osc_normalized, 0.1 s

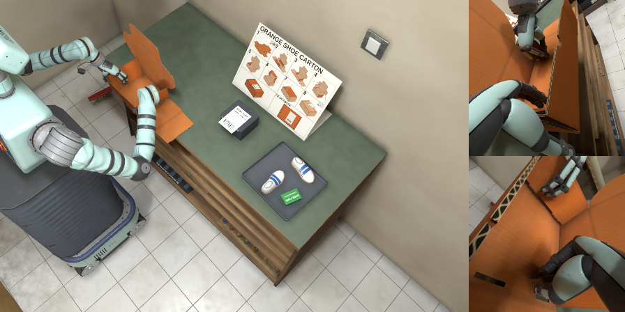R 501 -79 14, 22 -9 -97, 42 91 2, 0, tips 8 24 103, 17 32 102, 4 35 103. L 435 101 36, -1 2 -100, -61 79 2, 68, tips 13 2 105, 17 -77 105, 4 -80 105. Base. Camera -51 -1024 1503, 36 31 -88, 70 -71 4

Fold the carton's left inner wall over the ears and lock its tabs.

[0.002, -0.001, -0.001, 0.000, 0.000, 0.000, 0.99, 0.000, 0.000, 0.000, 0.000, 0.000, 0.000, 0.000, 0.000, 0.000, 0.035, -0.005, -0.003, 0.008, -0.003, -0.233, -0.66, 0.000, 0.000, 0.000, 0.000, 0.031, 0.001, 0.000, 0.000, 0.000, 0.000, 0.000, 0.000]
